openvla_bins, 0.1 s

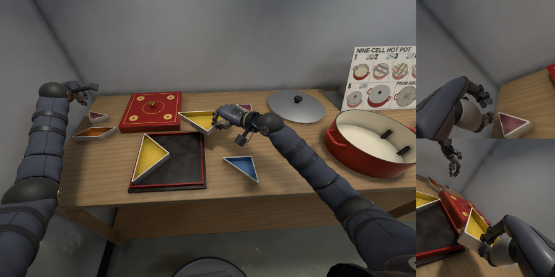R 34 -53 656, -38 32 87, -61 -79 2, 0, tips 15 39 124, 24 53 126, 6 54 125, -10 43 56, -22 42 51. L -534 -164 721, -19 34 92, 43 87 -24, 13, tips 15 -33 124, 24 -61 126, 7 -61 126, -10 -40 66, -22 -39 60. Base. Camera 559, 0 -67 -74

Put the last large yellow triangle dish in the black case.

111 133 126 127 128 129 0 128 128 128 128 128 128 128 128 128 128 128 128 128 128 128 128 128 128 128 128 128 35 128 128 128 128 128 128 128 128 128 128 128 128 128 128 128 128 128 128
